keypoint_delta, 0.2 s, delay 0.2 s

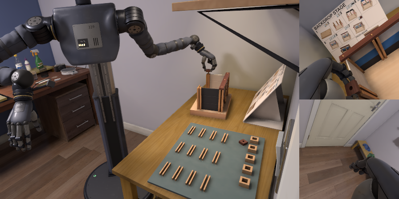R -467 412 640, 0 100 0, 12 0 -99, 96, tips 15 -12 123, 21 106 124, 4 106 125, -13 107 122, -28 104 102. L 367 449 1387, 0 100 -3, -90 1 43, 24, tips 15 -26 124, 24 -65 125, 6 -65 125, -10 -43 56, -22 -41 51. Base. Camera 664, -4 42 91, 100 9 0

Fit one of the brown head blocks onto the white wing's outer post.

R500500500 L500508501514500492487500505t502483496i499508498m500507498r500500500l500499500 B500500500
